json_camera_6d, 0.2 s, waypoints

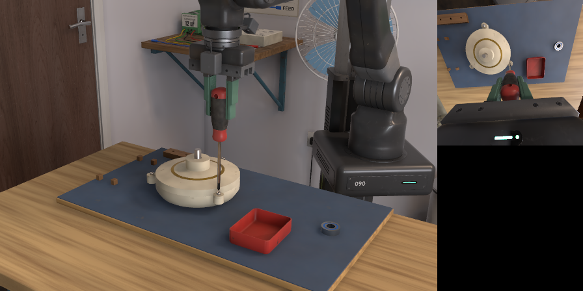R 4 -65 1018, -1 93 37, 85 20 -49, 31. Camera 529, 1 -93 -36
{"arm": {"position": [0.004, -0.065, 1.018], "rotation": [0.533, -0.303, 0.790, 0.846, 0.205, -0.493], "gripper": 0.031}}

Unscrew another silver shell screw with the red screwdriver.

{"arm": {"position": [0.006, -0.063, 1.015], "rotation": [0.996, -0.025, 0.083, 0.086, 0.360, -0.929], "gripper": 0.022}}
